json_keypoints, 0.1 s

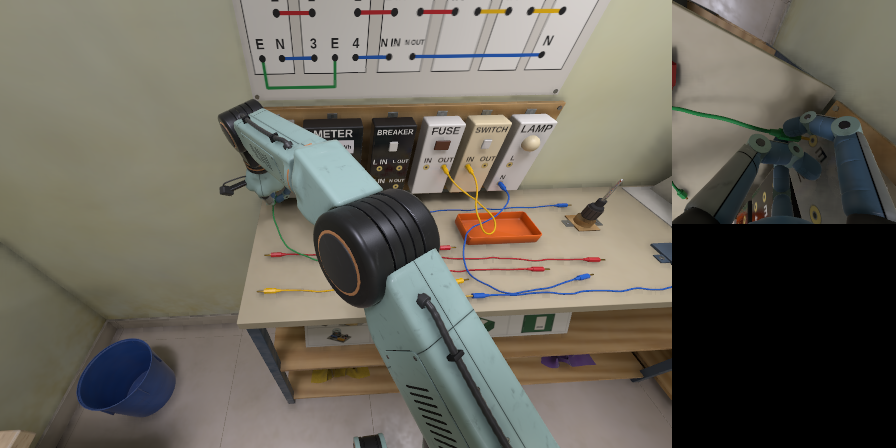R 619 337 68, 27 -2 -96, 96 -5 28, 18, tips 0 28 102, 11 2 132, -11 2 132. Base. Camera 75 206 535, 70 -4 -72, -6 -100 0
{"arm": {"points": [586.4, 338.8, 183.6, 601.1, 337.7, 63.0, 637.7, 335.9, 73.5], "thumb": [0.0, 28.4, 102.0], "index": [11.1, 1.5, 132.0], "middle": [-11.4, 2.2, 131.9]}, "base": [0.0, 0.0, 0.000]}

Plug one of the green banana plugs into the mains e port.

{"arm": {"points": [589.9, 339.0, 183.8, 612.3, 337.4, 65.4, 634.9, 336.2, 72.0], "thumb": [0.0, 28.3, 102.1], "index": [-0.8, 1.2, 125.3], "middle": [0.3, 1.2, 125.2]}}
